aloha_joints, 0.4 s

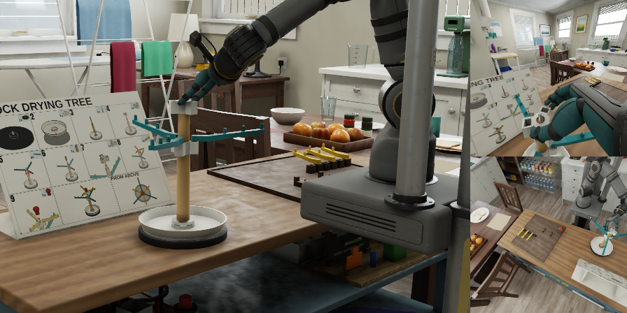R joints -40 9 25 115 111 -67 -6, 393 298 293, 62 37 -70, 53 -85 2, 46, tips 13 8 105, 18 66 105, 3 67 106. Torso joints 579. Base. Camera -729 1270 495, 69 -69 -21, -70 -71 2
[-0.696, 0.155, 0.441, 2.009, 1.936, -1.172, -0.097, 0.57, 0.013, 0.008, 0.105, 0.018, 0.066, 0.105, 0.003, 0.067, 0.106, 0.579, 0.000, 0.000, 0.000]

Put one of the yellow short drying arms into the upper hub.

[-0.700, 0.007, 0.463, 2.063, 2.036, -1.198, -0.178, 0.68, 0.012, 0.006, 0.105, 0.018, 0.073, 0.105, 0.004, 0.073, 0.105, 0.579, 0.000, 0.000, 0.000]
